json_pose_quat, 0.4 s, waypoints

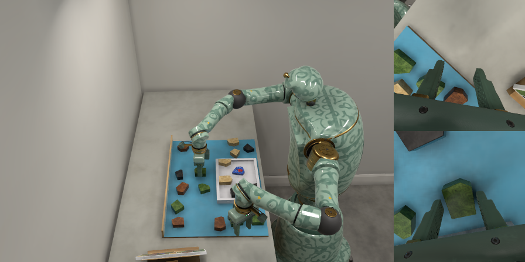R 576 36 37, 0 0 -100, -5 -100 0, 51. L 409 438 105, 0 0 -100, 83 56 0, 46. Base. Camera 518 1443 1379, 4 -78 -62, -100 -2 -4
{"right": {"position": [0.576, 0.036, 0.037], "rotation": [0.002, -1.000, 0.027, 0.001], "gripper": 0.051}, "left": {"position": [0.409, 0.438, 0.105], "rotation": [0.000, -0.468, -0.884, 0.002], "gripper": 0.046}, "base": [0.000, 0.000, 0.000]}

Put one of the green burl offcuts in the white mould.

{"right": {"position": [0.576, 0.036, 0.034], "rotation": [0.001, -1.000, 0.027, 0.000]}}
